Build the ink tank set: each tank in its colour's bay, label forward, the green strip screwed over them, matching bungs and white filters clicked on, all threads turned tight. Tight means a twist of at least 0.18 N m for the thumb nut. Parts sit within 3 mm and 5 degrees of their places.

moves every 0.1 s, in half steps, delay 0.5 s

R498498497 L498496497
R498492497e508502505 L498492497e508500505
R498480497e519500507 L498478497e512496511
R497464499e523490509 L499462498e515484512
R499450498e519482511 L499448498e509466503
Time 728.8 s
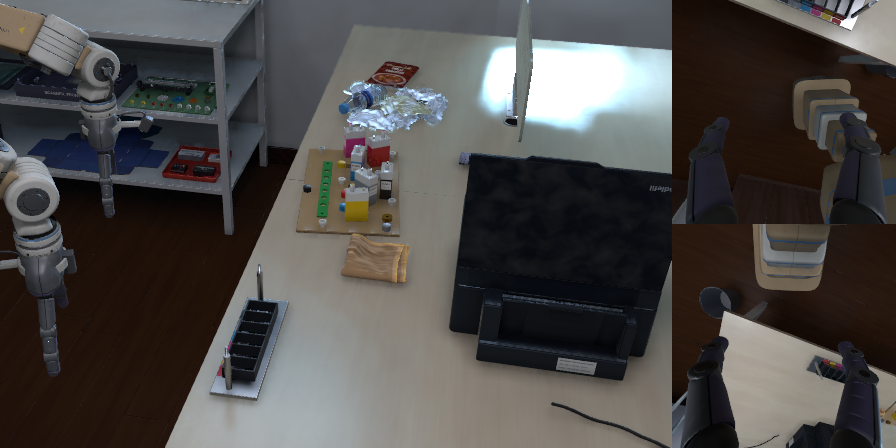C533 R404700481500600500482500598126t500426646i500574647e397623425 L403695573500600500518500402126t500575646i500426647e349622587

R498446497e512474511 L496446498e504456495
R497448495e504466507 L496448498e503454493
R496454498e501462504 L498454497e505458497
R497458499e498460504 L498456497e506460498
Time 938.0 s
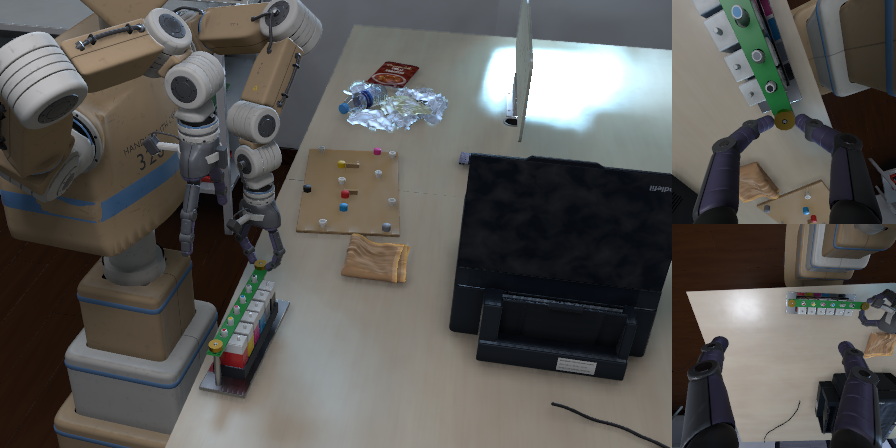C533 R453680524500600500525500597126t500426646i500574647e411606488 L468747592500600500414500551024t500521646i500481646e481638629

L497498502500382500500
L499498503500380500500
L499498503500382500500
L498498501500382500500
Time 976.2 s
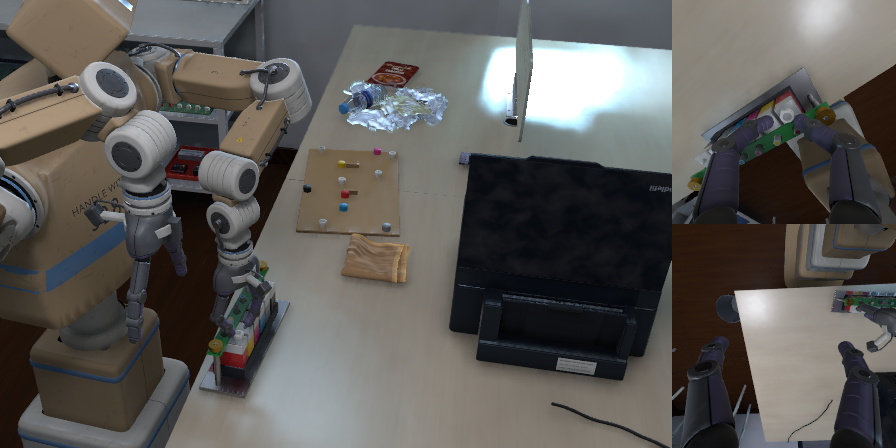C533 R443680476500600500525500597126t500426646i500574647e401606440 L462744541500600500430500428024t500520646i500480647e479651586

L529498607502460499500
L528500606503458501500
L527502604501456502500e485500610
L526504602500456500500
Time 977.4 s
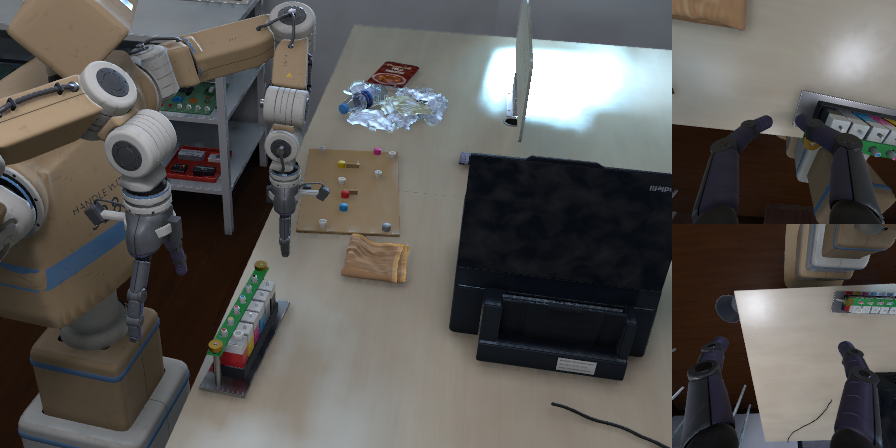C533 R443680476500600500525500597126t500426646i500574647e401606440 L480745605500600499504499400026t500522646i500479647e480649652

L527528597502462499500
L527528597502464499500
L525528598502466499500e471524521
L525526593502468499500
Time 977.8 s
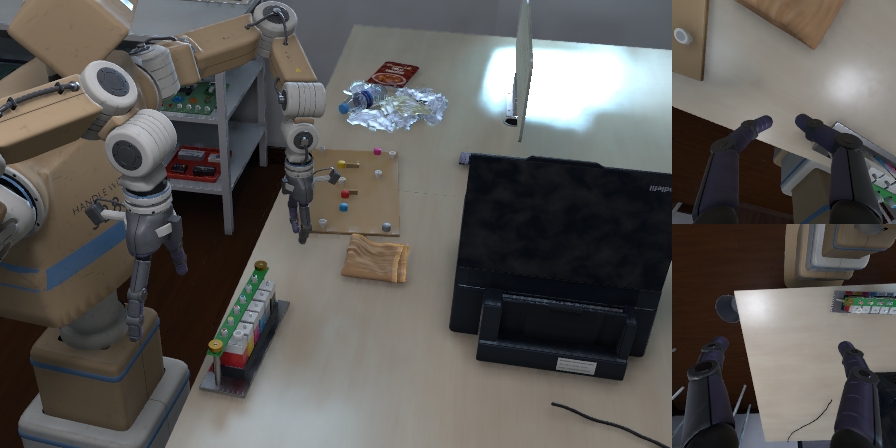C533 R443679476500600500525500597126t500426646i500574647e401606440 L486751626499600499538499407026t500522646i500479647e468655670

L521522580502472499500
L515514557502478499500
L508506531502486499500
L501500509
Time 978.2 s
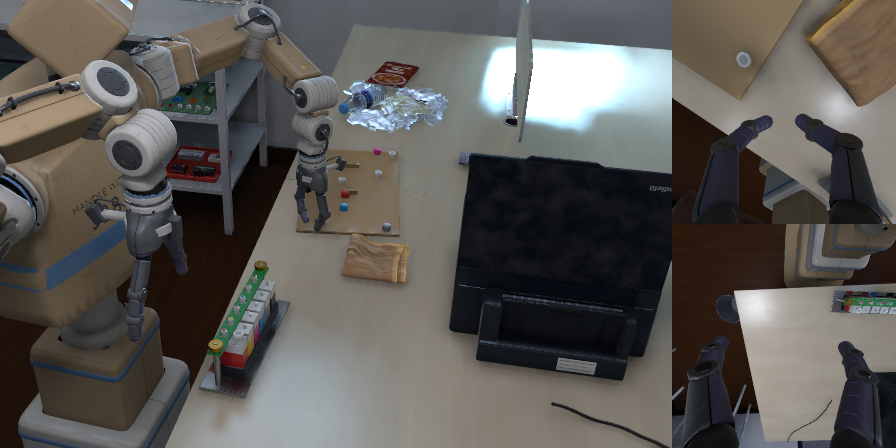C533 R444679476500600500525500597126t500426646i500574647e401606440 L492758648499600499563500422026t500522646i500479647e459659678

hold
hold
hold
hold
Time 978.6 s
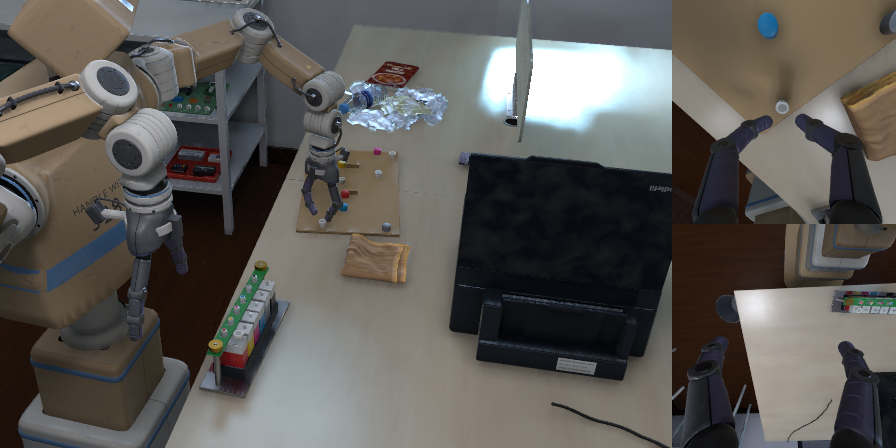C533 R444679476500600500525500597126t500426646i500574647e401606440 L497764665499600499578500437026t500522646i500479647e456663681

L498496497
L498494494
hold
hold
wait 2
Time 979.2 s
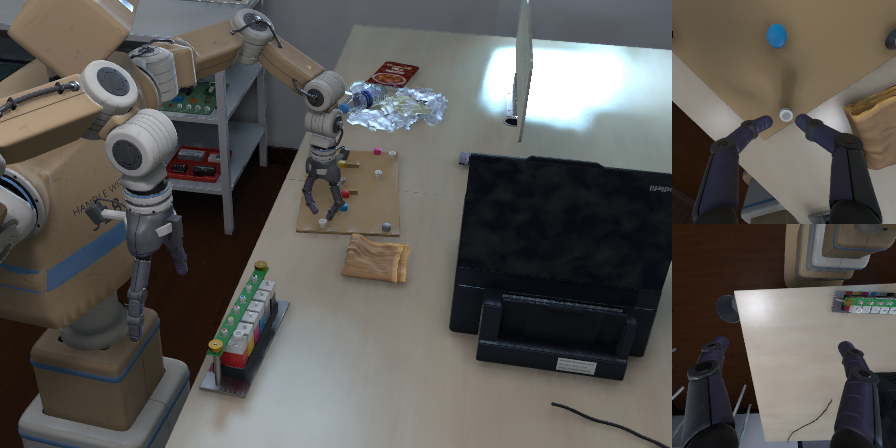C533 R444679476500600500525500597126t500426646i500574647e401606440 L497764666500600500579500439026t500522646i500479647e455663681

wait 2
L499512498
L501526497
L499526498
L499518498
hold
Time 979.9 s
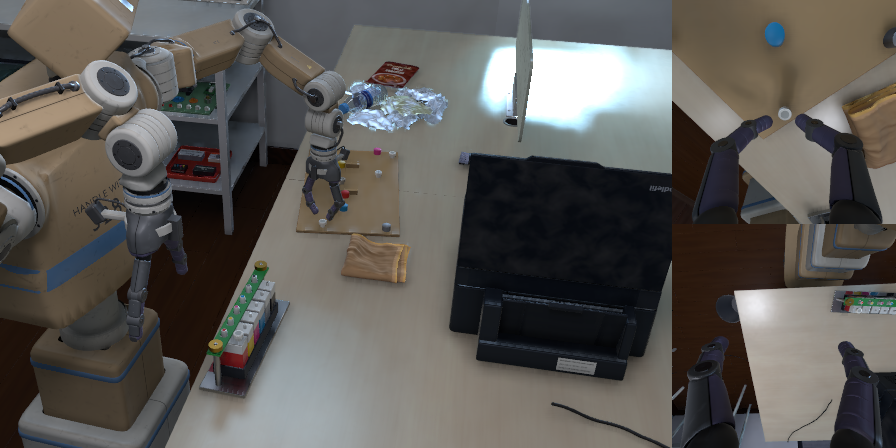C533 R444679476500600500525500597126t500426646i500574647e401606440 L498764666500600500579500438026t500522646i500479647e456663681

L497500499
hold
hold
L498496501t500495500i500506500
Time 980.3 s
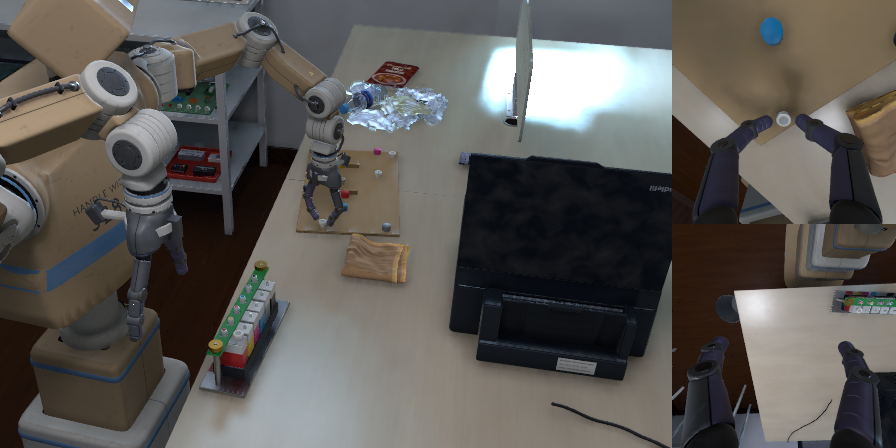C533 R444679476500600500525500597126t500426646i500574647e401606440 L498768666499600500579500438026t500522646i500479647e458664679

L498496501499502498500
L497496499499504498500t500495500
L497496499502504499500t500495500i500506500
L499496498502504499500t500495500i500506500
L499496498500504500500t500498499i500504498
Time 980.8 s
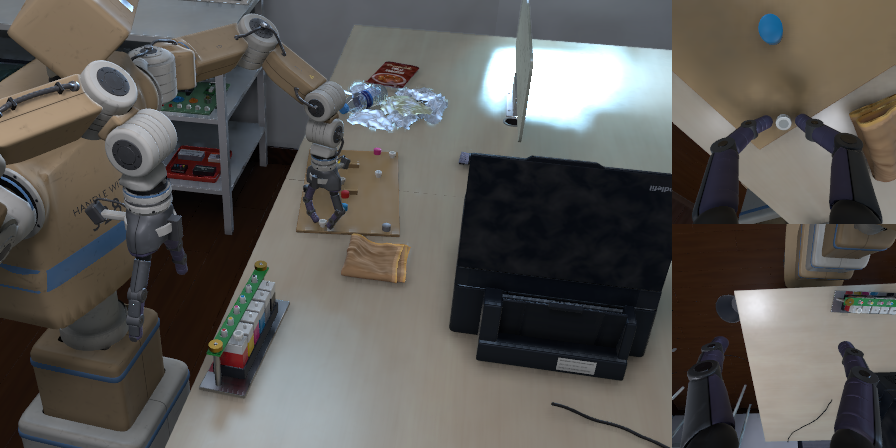C533 R444679476500600500525500597126t500426646i500574647e401606440 L498770666500600500579500438026t500521646i500479647e458665679

Lt500497498i500506497
L497492495500504500500
L492476481500512500500t500495498i500507498
L487462461500520500500
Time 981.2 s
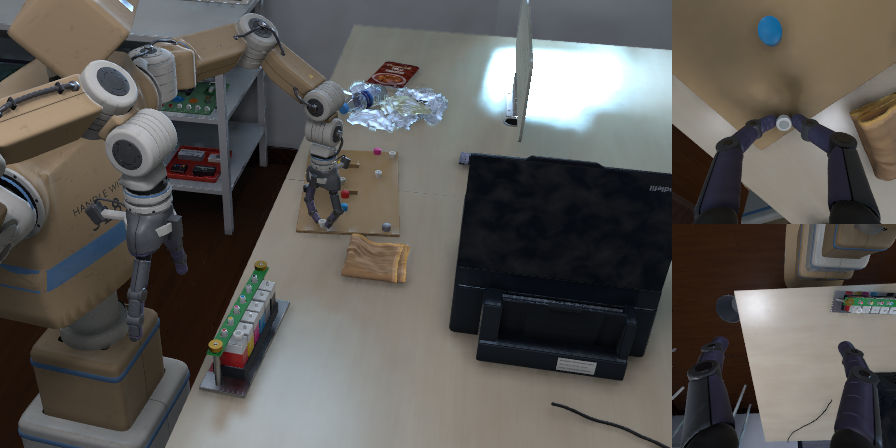C533 R444679476500600500525500597126t500426646i500574647e401606440 L498770666500600500577500437015t500516647i500484647e457665679

L479456435500526500500
L472458413500530500500
L468462404500532500500
L468462399500536500500
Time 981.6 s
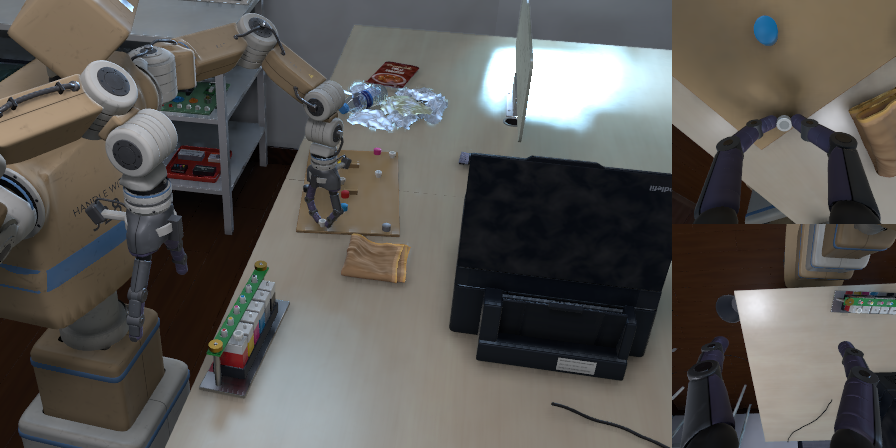C533 R444679476500600500525500597126t500426646i500574647e401606440 L498769665500600500575500434014t500516646i500485647e457665679

L469462401501540502500e544480464
L470462403501542502500e552478455
L469462401498542501500e550478448
L469462401498544501500
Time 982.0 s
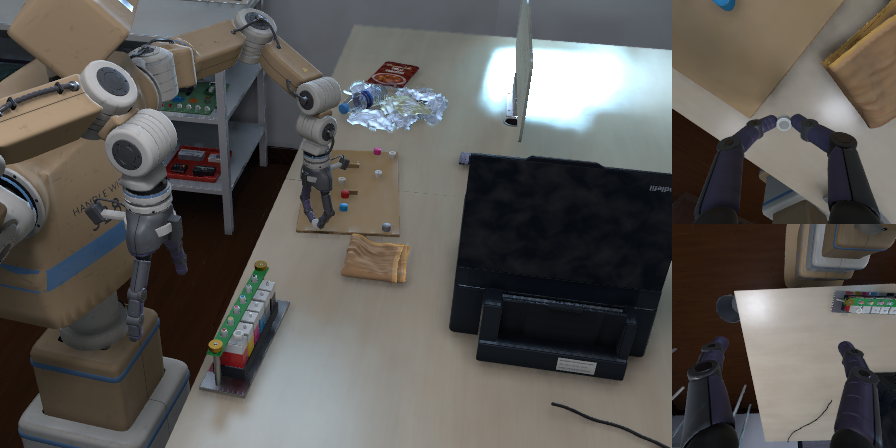C533 R443679476500600500525500597126t500426646i500574647e401606440 L494760650501600500561499420014t500516646i500485647e457662679

L469460401498546501500
L469462401501546502500
L468464399501546502500e554466403
L469468401498546501500e542458396
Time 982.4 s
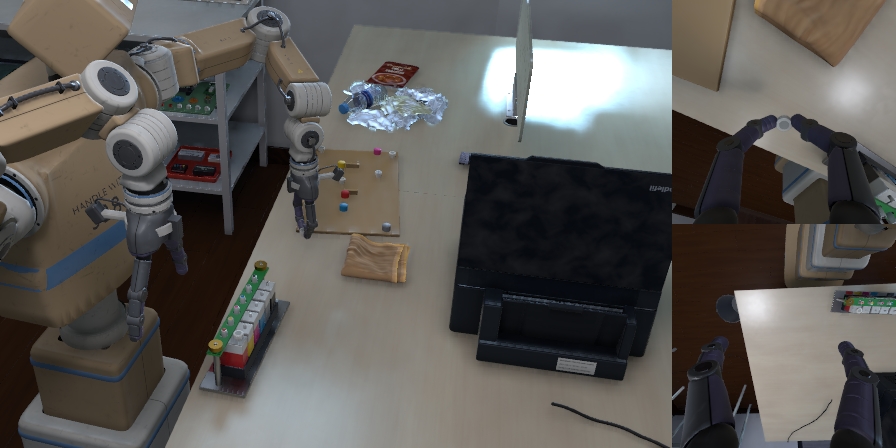C533 R444680476500600500525500597126t500426646i500574647e401606440 L487753629501600501534500406014t500516646i500485647e465659673

L468478399498546501500e536468393
L467486398498546501500
L467494398498544501500
L467498398500542500500
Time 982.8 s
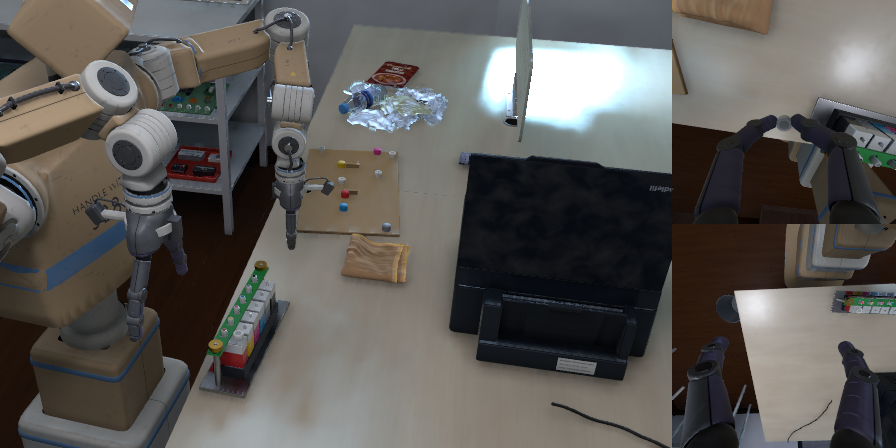C533 R444680476500600500525500597126t500426646i500574647e401606440 L481745608501600501501501400014t500516646i500485647e477654658

L467500395500540500500
L468500396498538501500
L467502398498534501500
L470502403497530499500
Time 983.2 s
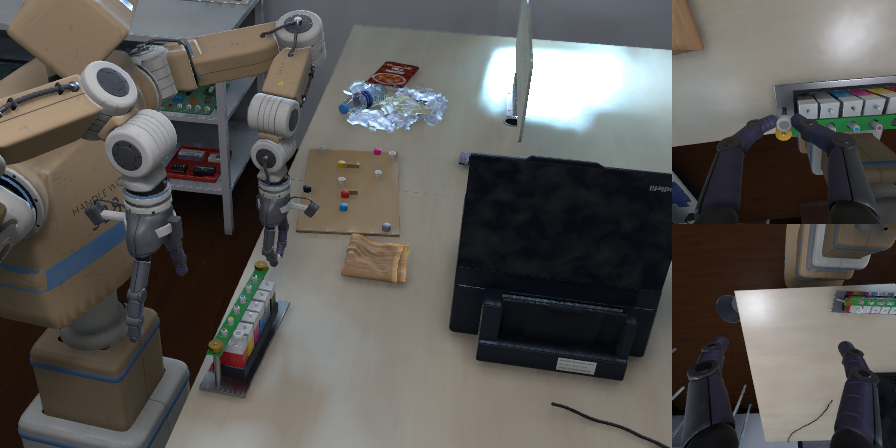C533 R443680476500600500525500597126t500426646i500574647e401606440 L475741586500600500468500405014t500516646i500485647e485647635

L474500419497528499500e475496421
L481498441499524498500e478496440
L489498469499514498500e485498467
Le497502492
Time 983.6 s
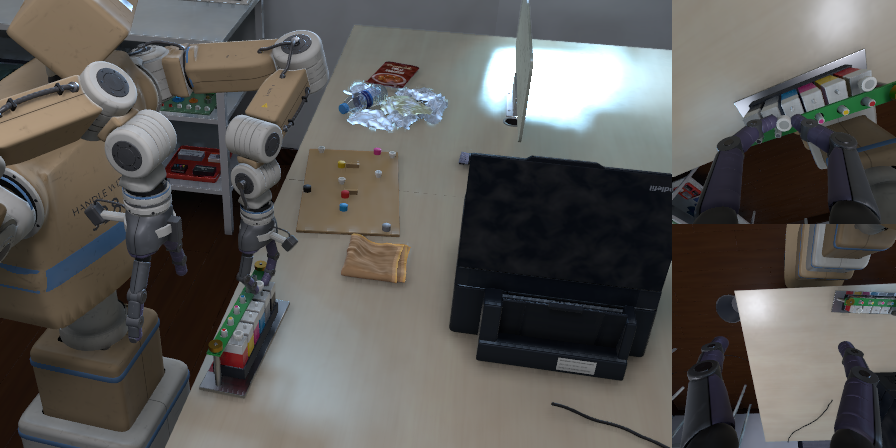C533 R443680476500600500525500597126t500426646i500574647e401606440 L468742564500600501441501419014t500516646i500485647e486648610

hold
hold
hold
hold
